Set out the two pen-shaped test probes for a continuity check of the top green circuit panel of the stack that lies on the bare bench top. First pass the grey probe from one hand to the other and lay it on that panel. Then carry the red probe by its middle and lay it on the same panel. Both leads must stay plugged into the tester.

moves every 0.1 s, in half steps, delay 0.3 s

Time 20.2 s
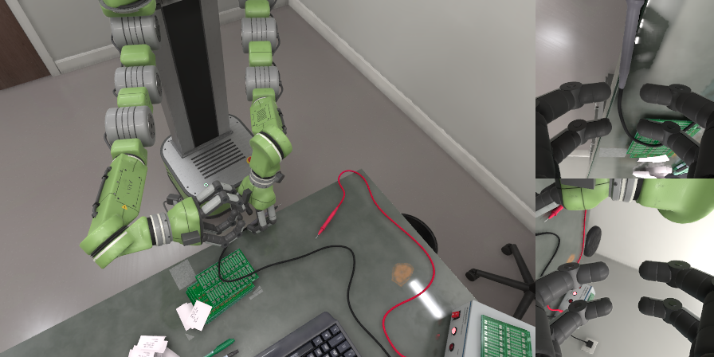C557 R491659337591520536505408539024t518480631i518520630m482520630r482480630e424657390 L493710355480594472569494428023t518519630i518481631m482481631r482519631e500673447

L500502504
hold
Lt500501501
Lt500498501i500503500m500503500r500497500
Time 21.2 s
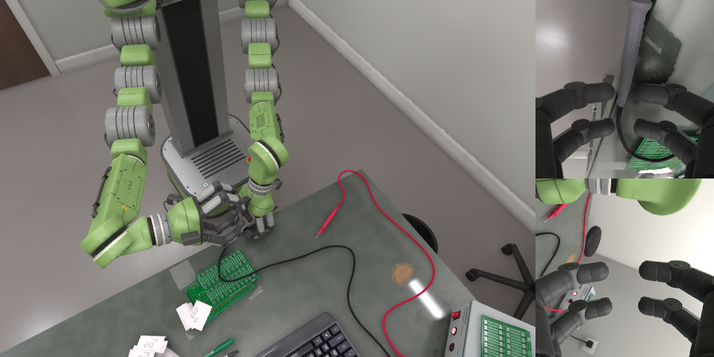C557 R491659337591520536505408539024t518480631i518520630m482520630r482480630e424657390 L492717354481594471570492429015t518516630i518484631m482484631r482516631e499675447

Lt500497501i500505500m500505500r500495500
Lt500497501i500502500m500505500r500495500
Lt500501500i500502499m500501499r500499499
Lt500499499i500505497m500503498r500497498
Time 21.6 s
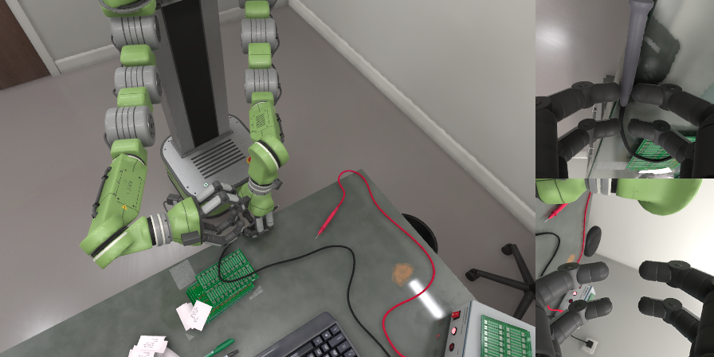C557 R491659337591520536505408539024t518480631i518520630m482520630r482480630e424657390 L492717354481594471570492429008t518513630i518489631m482489631r482511631e499675447

Lt500497498i500508495m500505496r500495496
Lt500496497i500509494m500507495r500493495
Li500507495m500506496r500494496
Lt500495498i500508496m500507497r500493497
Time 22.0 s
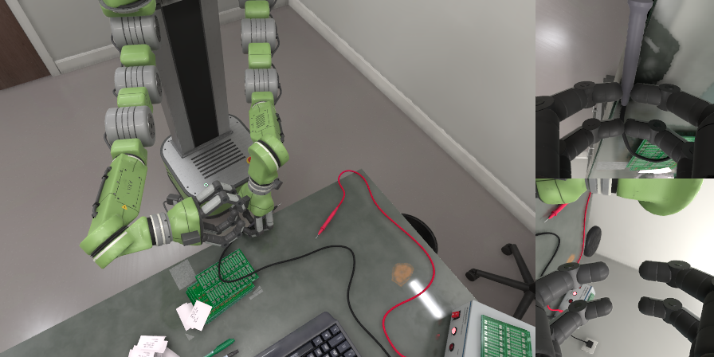C557 R491659337591520536505408539024t518480631i518520630m482520630r482480630e424657390 L492717354481594471570492429005t518512630i518491631m482493630r482507630e499675447

hold
hold
Lm500507496r500493496
hold
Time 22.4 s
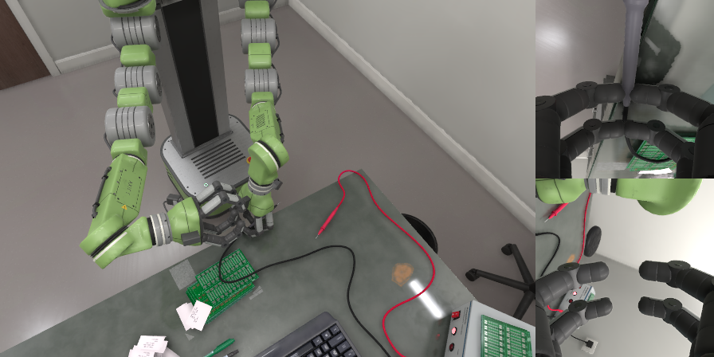C557 R491659337591520536505408539024t518480631i518520630m482520630r482480630e424657390 L492718354481594471570493429003t518511629i518493630m482494629r482506629e499675447

L501500503
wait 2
L501484503
L502468501499496502500
L507446499494474506500
L513436501490448510500
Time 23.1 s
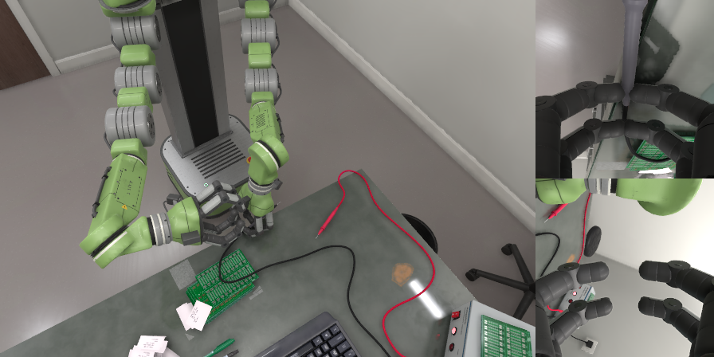C557 R491659337591520536505408539024t518480631i518520630m482520630r482480630e424657390 L492717354481594471570493429002t518511630i518492630m482494630r482506630e499675447

L521438500485434515500t500494498i500509496m500508496r500492496
L527446497483432518500
L531454494483432522500
L532458493482432524500
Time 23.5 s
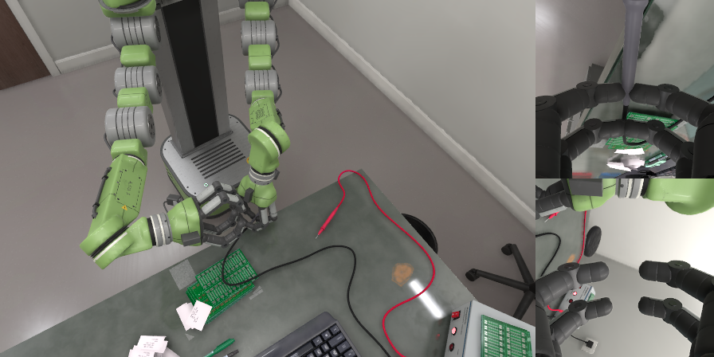C557 R491659337591520536505408539024t518480631i518520630m482520630r482480630e424657390 L494707353484591462585493448002t518511630i518493630m482494630r482506630e499677448

L532462493480434528500
L531464494477436528500
L531466494475438532500
L529466493474440534500
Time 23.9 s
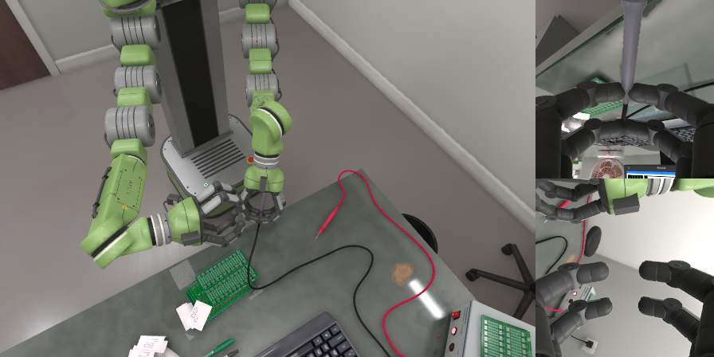C557 R491659337591520536505408539024t518480631i518520630m482520630r482480630e424657390 L500698350493584445600505494002t518510631i518492631m482494630r482506630e500683451

L530466492472442537500
L530466492470444541500
L533464491469446542500
R503502506 L534464492468450544500
